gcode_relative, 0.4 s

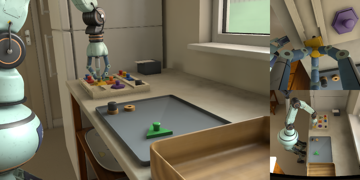R 312 145 92, -1 -1 -100, 70 -72 0, 15, tips 0 -15 146, 14 8 146, -13 8 145. Base. Camera 43 -945 321, 36 90 -26, 92 -38 -5

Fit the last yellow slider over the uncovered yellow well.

G91 G1 X-2.5 Y11.2 Z-21.0 A-0.2 B0.0 C-1.5 S0.6
